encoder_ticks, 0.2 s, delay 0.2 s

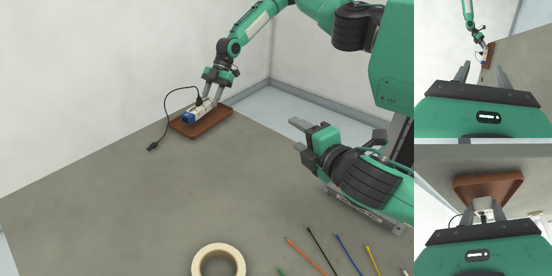R joints 79 125 -103 122 96 -29 -18, 337 -605 47, 64 8 -76, -13 99 0, 41. L joints 58 13 -61 93 -60 59 -137, 479 -176 186, -44 -88 -20, -8 26 -96, 60. Torso joints 570. Camera 986 63 599, -54 -58 -61, -70 71 -6
2949,3472,878,3442,3142,1717,1842,41,2713,2196,1358,3107,1371,2715,490,60,570

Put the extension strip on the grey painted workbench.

2949,3469,864,3446,3120,1732,1859,31,2715,2196,1359,3108,1371,2715,492,60,568
